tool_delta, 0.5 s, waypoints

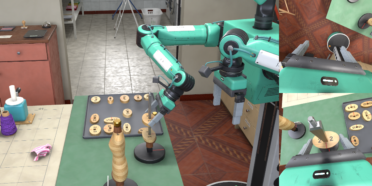R 38 704 1213, -64 76 -6, -11 -1 99, 91. L 256 487 879, 0 100 0, -26 0 97, 110. Base. Camera 1714, 0 44 90, 100 1 0

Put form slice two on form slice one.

R461500545500500500482 L500500500 B500500500
